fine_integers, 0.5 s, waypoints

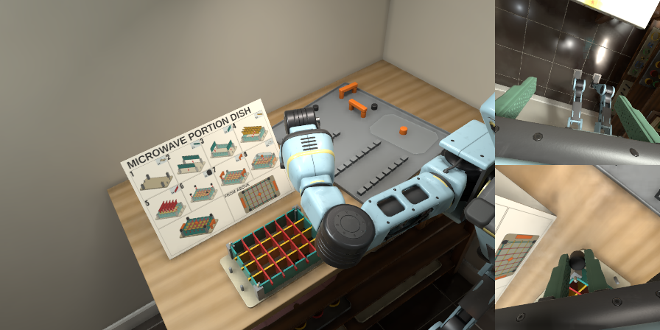R 266 -558 105, -1 0 -100, -72 69 1, 21. L 387 193 248, 0 0 -100, 0 -100 0, 110. Base. Camera 736 -4 905, -35 -62 -70, -80 59 -13
26574,-55802,10451,12257,-28838,-44,2084,38657,19278,24799,31407,-6,-1,11000,0,0,0

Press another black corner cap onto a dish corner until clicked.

31722,-53059,9720,12287,-28939,24,4,38668,19295,24750,31398,-4,-10,11000,7,11,0
